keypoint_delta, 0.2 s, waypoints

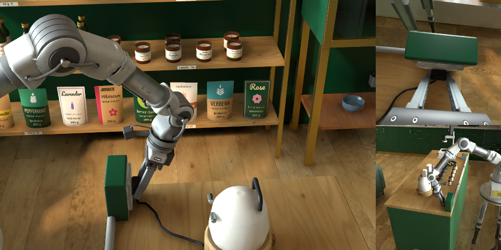R -127 857 1025, -40 92 -3, -7 0 100, 35. Camera 910, 0 55 84, 100 1 0

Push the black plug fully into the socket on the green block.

R499498499504502482501502520
